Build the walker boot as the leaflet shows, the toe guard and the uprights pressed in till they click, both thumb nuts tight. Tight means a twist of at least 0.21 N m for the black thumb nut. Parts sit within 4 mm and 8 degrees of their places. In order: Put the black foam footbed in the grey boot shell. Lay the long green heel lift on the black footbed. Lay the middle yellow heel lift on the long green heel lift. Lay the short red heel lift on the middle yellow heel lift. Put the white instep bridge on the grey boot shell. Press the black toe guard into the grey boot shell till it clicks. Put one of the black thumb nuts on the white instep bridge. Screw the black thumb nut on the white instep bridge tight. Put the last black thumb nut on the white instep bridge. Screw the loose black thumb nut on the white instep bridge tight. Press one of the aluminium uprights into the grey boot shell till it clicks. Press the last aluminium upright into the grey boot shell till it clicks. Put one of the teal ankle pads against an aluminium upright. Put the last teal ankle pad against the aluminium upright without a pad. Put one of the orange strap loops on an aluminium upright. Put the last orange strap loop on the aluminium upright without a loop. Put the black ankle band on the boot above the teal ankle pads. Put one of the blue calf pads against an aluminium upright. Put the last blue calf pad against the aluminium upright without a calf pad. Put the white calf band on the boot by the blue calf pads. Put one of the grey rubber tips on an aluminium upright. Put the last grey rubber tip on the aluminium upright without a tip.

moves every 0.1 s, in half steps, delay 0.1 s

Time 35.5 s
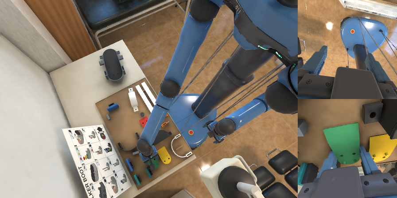C570 R503778248518593468587500550057e525690332 L589758285500600500451500587094e659696325

R500472500
R500460500
R500450500
R502458502
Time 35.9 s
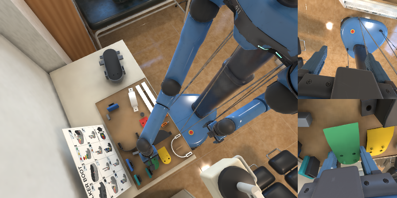C570 R503771248518593468587500550057e527693335 L589758285500600500451500587094e659696325

R502470502
R500486500
hold
hold
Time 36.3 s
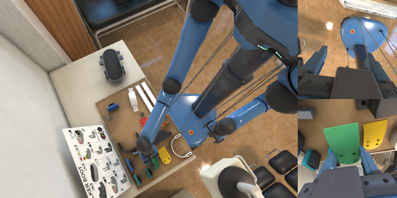C570 R503766248518593468587500550057e528695337 L589758285500600500451500587094e659696325

R500498500
hold
R498498504
R486494520
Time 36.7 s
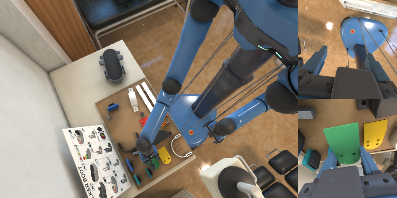C570 R503766248518593468587500550057e528695337 L589758285500600500451500587094e659696325

R470490539
R452490559500502500500
R435490571
R421492575502504500500
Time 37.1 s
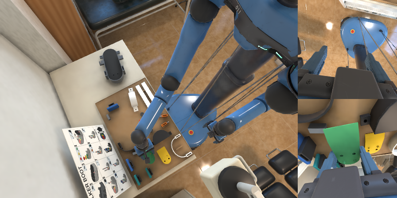C570 R495764258518593467587500549057e527700343 L589758285500600500451500587094e659696325

R412492578
R410494582502504502500
R410496584502504502500
R415496588504504502500
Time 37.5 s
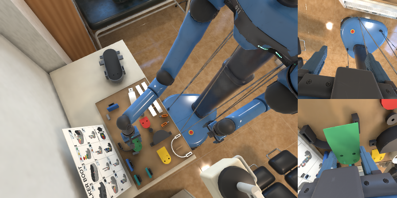C570 R475762276516593468589500546057e521702352 L589758285500600500451500587094e659696325

R419492593504504502500
R424494599502506502500
R430494602
R437494603502504500500
